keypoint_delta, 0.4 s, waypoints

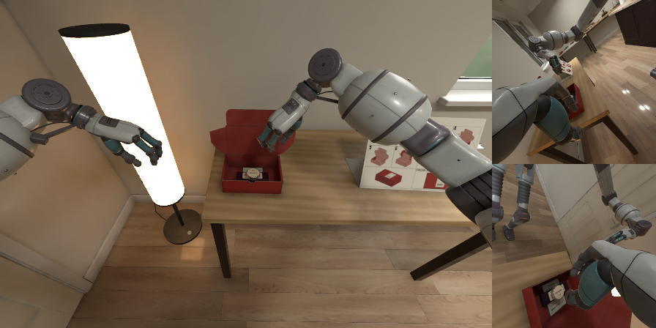R 104 385 517, -11 96 26, -83 6 -55, 35, tips 22 31 153, 30 85 154, 6 86 154. L -317 398 443, 20 98 8, -98 20 -4, 36, tips 22 -30 153, 30 -87 155, 6 -86 154. Base. Head 0 43. Camera 1411, 0 68 73, 100 0 0

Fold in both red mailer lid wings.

R577489610489494515497500492t500499500i500502500m500500500 L622485560497490549481507501t500501500i500500500m500500500 B500500500 E500500
